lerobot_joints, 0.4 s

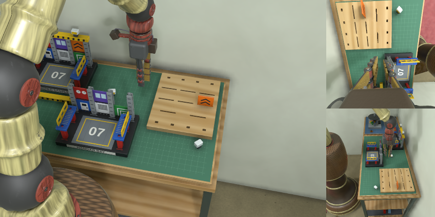R joints 14 13 33 92 1 41 77, 583 -132 196, -1 1 -100, -100 4 1, 18. Torso joints 292. Base. Camera -284 -338 1094, 64 10 -76, 16 -99 1
{"j1.pos": 14.2, "j2.pos": 13.4, "j3.pos": 33.3, "j4.pos": 91.8, "j5.pos": 0.9, "j6.pos": 40.9, "j7.pos": 77.2, "grip.pos": 14, "t1.pos": 292.2, "forward.pos": 0.0, "left.pos": 0.0, "turn_left.pos": 0.0}

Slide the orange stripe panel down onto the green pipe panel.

{"j1.pos": 22.6, "j2.pos": 22.9, "j3.pos": 31.4, "j4.pos": 82.4, "j5.pos": 0.4, "j6.pos": 42.3, "j7.pos": 69.1, "grip.pos": 14, "t1.pos": 292.2, "forward.pos": 0.0, "left.pos": 0.0, "turn_left.pos": 0.0}
